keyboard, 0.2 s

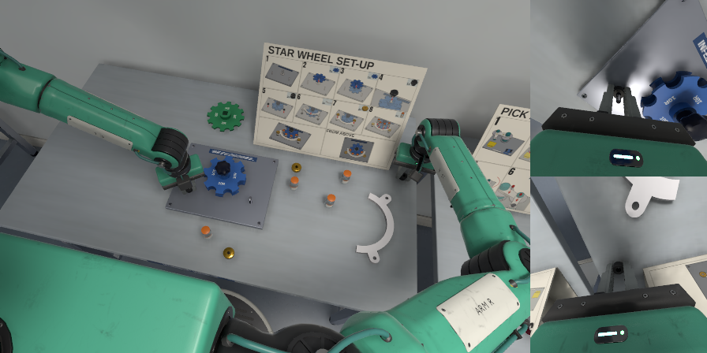R 416 813 443, 1 100 0, -95 1 31, 18. L -213 801 394, 0 100 1, 92 0 39, 19. Base. Camera 825, 1 88 47, 100 -1 0

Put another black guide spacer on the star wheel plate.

R> x17 L> z15
